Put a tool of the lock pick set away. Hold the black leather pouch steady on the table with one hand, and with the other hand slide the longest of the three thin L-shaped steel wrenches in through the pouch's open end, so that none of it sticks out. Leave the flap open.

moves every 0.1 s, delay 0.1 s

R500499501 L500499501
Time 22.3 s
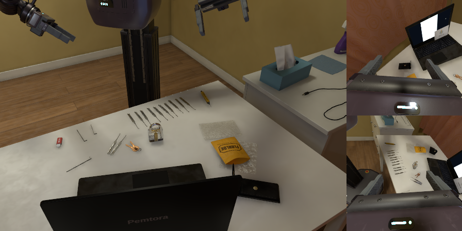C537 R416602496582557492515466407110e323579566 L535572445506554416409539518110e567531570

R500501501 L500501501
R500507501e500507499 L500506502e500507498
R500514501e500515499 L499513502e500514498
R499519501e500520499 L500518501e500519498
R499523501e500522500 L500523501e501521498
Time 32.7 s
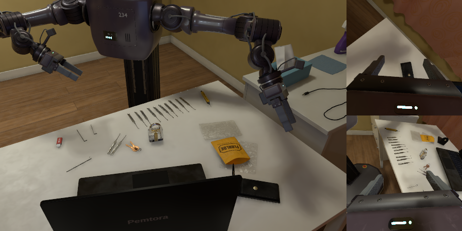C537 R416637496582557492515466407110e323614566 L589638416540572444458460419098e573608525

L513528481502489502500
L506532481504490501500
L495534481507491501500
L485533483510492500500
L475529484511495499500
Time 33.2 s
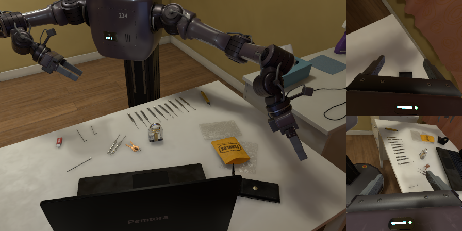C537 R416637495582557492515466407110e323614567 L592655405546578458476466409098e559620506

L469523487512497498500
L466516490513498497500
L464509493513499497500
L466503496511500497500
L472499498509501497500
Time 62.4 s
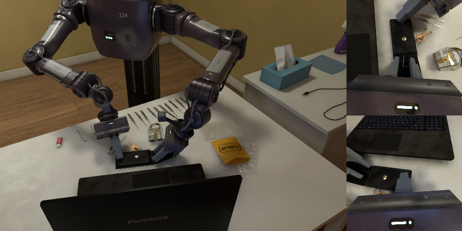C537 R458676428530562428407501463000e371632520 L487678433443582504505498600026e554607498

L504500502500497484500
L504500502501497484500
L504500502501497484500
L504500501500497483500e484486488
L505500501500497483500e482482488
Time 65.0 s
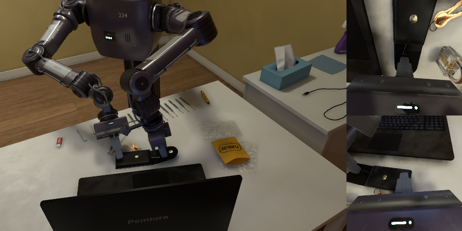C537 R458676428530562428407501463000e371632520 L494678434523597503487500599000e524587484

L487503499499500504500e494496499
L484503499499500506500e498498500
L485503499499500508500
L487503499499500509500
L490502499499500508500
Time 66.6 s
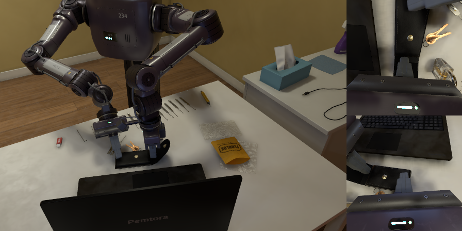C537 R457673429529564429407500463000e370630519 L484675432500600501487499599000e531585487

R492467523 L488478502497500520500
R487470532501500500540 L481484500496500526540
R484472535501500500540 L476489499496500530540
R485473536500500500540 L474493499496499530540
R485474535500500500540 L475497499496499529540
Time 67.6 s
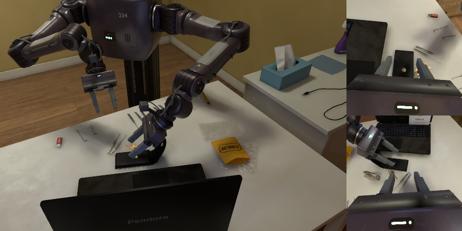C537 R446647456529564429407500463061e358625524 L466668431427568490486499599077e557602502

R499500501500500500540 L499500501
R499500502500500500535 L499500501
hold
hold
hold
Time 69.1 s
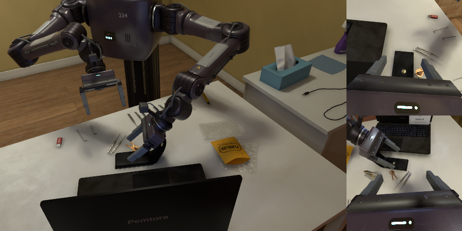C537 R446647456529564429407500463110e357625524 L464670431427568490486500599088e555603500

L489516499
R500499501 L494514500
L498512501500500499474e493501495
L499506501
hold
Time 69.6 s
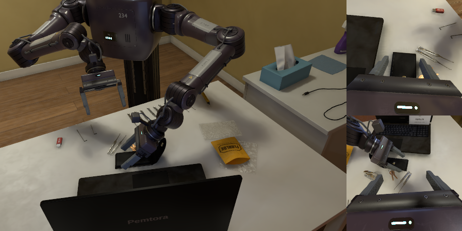C537 R446647456529564429407500463110e358626524 L460678430429569490487500599065e552604497

hold
L500498501
L501492501500500497492
L501485501501500492500
L501482502503500484500
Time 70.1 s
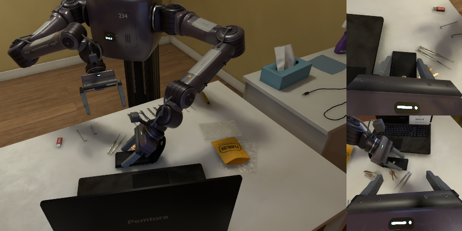C537 R446647456529564429407500463110e358626524 L460675430432573490486500599064e551602496

L503482502504500476500
L506485502504500471500
L507488502504500470500
L509490502504500470500
L509492502503500473500
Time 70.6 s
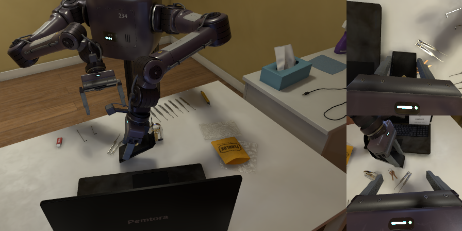C537 R446647456529564429407500463110e358626524 L463669431476597497487500599064e531586486

L507493502502500479500
L505495503502500485500e462485495
L503497502501500492500
hold
hold
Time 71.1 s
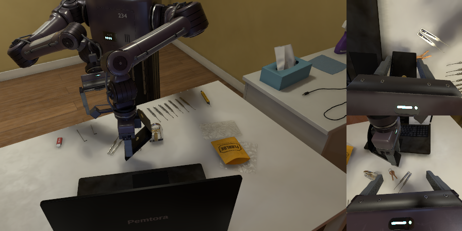C537 R446647456529564429407500463110e358625523 L466667431500600500487500599064e516580484

hold
hold
hold
L502497498499495505500
L505495493498489510500
L509493488496484515500
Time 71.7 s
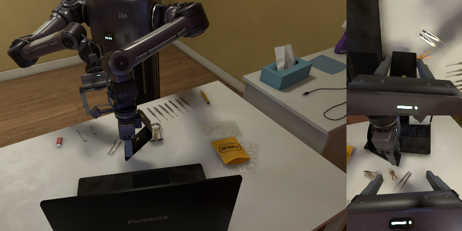C537 R446647456529564429407500463110e358625524 L466666430494600498481501598064e522581485

L513492484494479518500
L518491482493476518500
L521491481491474516500
L524492480490473514500
L528492480489472513500
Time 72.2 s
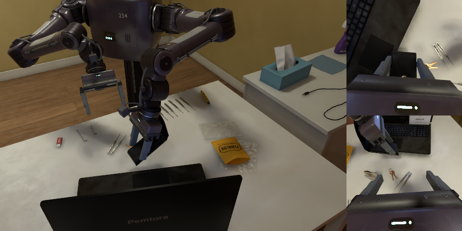C537 R446647456529564429407500463110e358625524 L476662420469592477441501581064e547589494

L533492479489472511500
L537493479489471508500
L541495480489471506500
L544495480490470504500e512505512
L547495481491469503500e507502508
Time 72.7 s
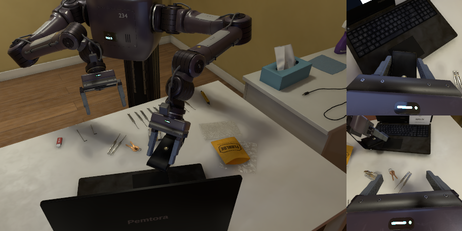C537 R446647456529564429407500463110e358626524 L494659409474580446410500543064e559595504

L549497482492469501500e503503504
L551499484493469500500e498501497
L553500486495468499500
L553501488497468499500
L552503490499468499500
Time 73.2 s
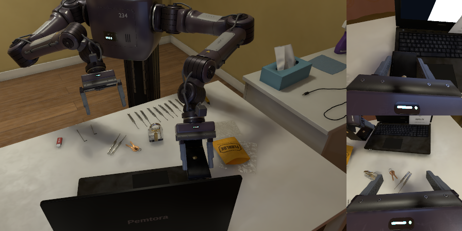C537 R446647456529564429407500463110e357625524 L525659398515570431403499478064e559596504

L550505493500468499500
L548505495500468499500
L546507497500468499500
L543508500500468500500
L535509503500471500500
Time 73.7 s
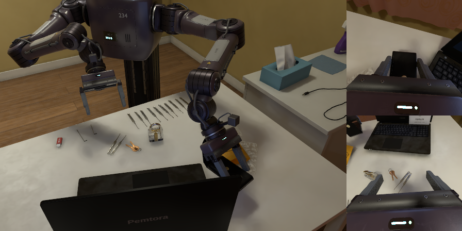C537 R446647456528564429407500463110e357625524 L553663393553570452433499426064e546598492

L529509505501474499500
L524509506501478500500
L519510507500483500500
L517510507500488500500
L517511507500490500500
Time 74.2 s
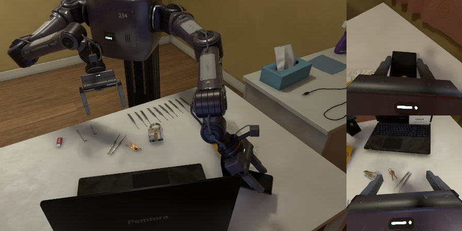C537 R446647456528564429407500463110e358625524 L568669395568570478470500405064e526605482

L512515507500493500500
L506519507e484518498
L503517506e499512501
L502511505500500500518e498509501
L499505504e496506500
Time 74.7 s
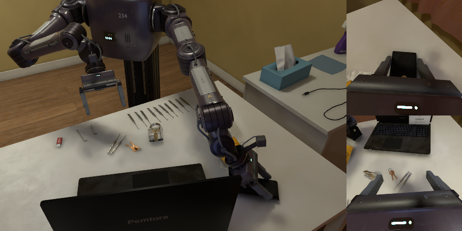C537 R446647456529564429407500463110e358625524 L573678396570570484478500403064e518613481

Le497503500
hold
hold
hold
hold
hold
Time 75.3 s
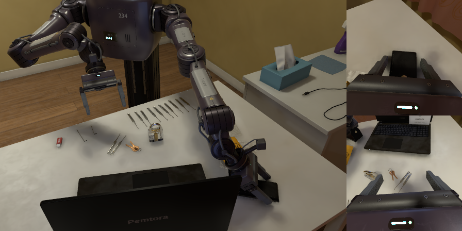C537 R446647456529564429407500463110e358625524 L573679396570570484478500403082e518613481

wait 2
L499489504
L499479504e514490503
L499470505e519485502
L498465507e516483504
L496462510499503500500e526478508
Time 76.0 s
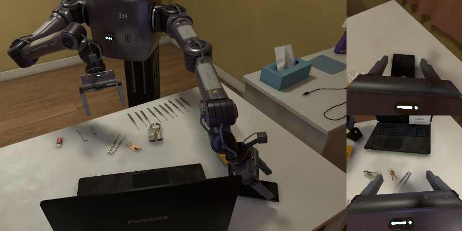C537 R446647456529564429407500463110e358625524 L573670397570570484478500403082e527606483

L494462514499505499510e534480513
L494469516500506499500e530484515
L492476514499508499500e524479513
L492483515500508499500e519476515
L493485516500508499500e517478514
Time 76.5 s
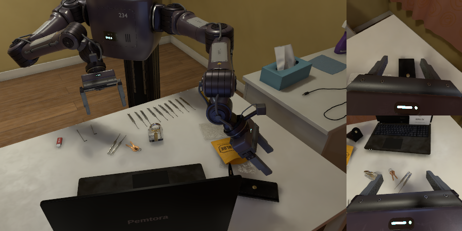C537 R446647456529564429407500463110e358625524 L570654403569568476468499405088e542596490

L491482519500510499508e521479520
L488477526500514498500e528477530
L486473531499517498507e530479535
L484474531499517498500e528485537
L485478526499514498503e521491531
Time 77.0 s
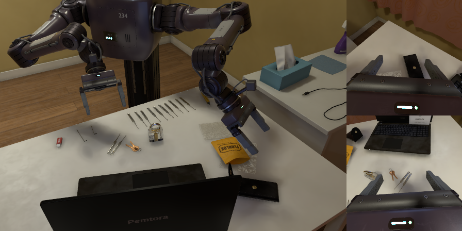C537 R446647456529564429407500463110e358626524 L565643415563566459446499416107e557584505

L489484518500511499500e514495522
L493490511500507499500e508498513
L497494505e502498504
Le499499499
hold
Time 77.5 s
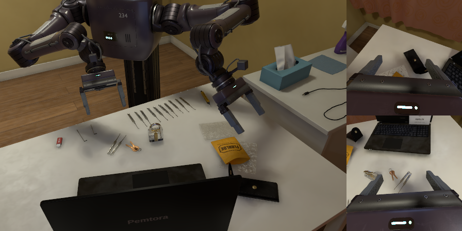C537 R446647456529564429407500463110e357626524 L560636423556564448432500426110e565582517

hold
hold
hold
L500498502
hold
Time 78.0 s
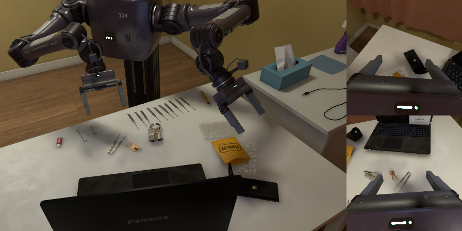C537 R446647456529564429407500463110e357626524 L560636423556564448433500426110e565582517

hold
hold
hold
hold
hold
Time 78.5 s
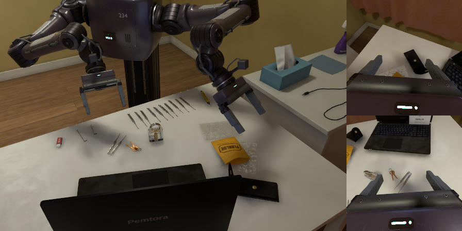C537 R446647456529564429407500463110e357626524 L560636423556564448433500426110e565582517

done
